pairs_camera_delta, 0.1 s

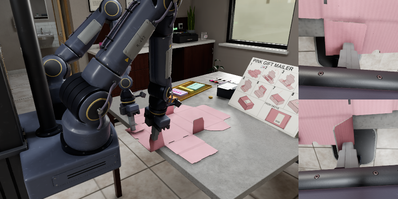R 22 151 917, -7 85 52, 53 48 -70, 0. L -78 136 1082, 15 97 20, 52 10 -85, 0. Base. Camera 545, -4 -93 -37

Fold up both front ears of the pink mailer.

R: position x=-15 y=+6 z=+29 rotation rx=+0.1 ry=+0.0 rz=+0.1 grip=+1 | L: position x=+1 y=+3 z=+1 rotation rx=+0.0 ry=+0.1 rz=+0.0 | base forward=+0 left=+0 turn_left=+0.0
